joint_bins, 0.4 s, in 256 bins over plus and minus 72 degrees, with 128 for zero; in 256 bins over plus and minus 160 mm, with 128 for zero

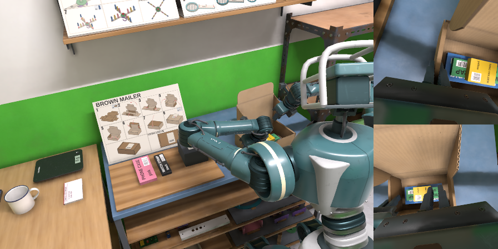R joints 102 36 -88 124 71 -87 74, 443 -79 922, 53 7 -84, 24 -97 6, 13. L joints 92 31 -97 129 -122 92 -74, 409 88 820, 50 7 -87, 13 -99 0, 9. Torso joints 251. Base. Camera -502 587 1630, 81 -20 -54, -29 -95 -8

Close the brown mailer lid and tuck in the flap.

137 124 136 113 156 123 49 83 128 128 128 128 128 128 128 0 128 128 128 128
